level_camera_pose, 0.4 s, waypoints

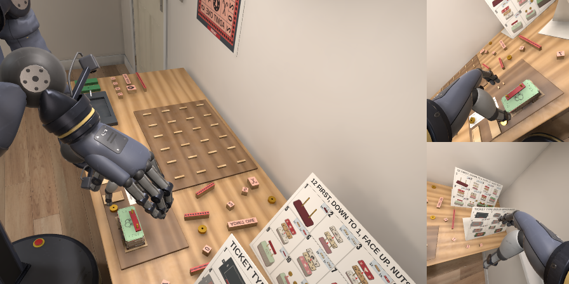R -93 417 362, 0 100 0, 98 0 -18, 96, tips 15 -12 123, 21 106 124, 4 106 125, -13 107 122, -28 104 102. L -174 757 633, 1 100 -2, -95 0 -32, 79, tips 15 1 124, 24 -91 125, 6 -94 125, -10 -40 66, -21 -39 60. Base. Camera 882, 6 64 77, 100 -10 0
R477604341500600500598500482096t500500500i500500500m500500500r500500500l500500500 L457689408501600498405500468079t500500500i500500500m500500500r500500500l500500500 B500500500

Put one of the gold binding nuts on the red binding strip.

L443695420500600500400500491045t500481500i500518500m500520500l501500499
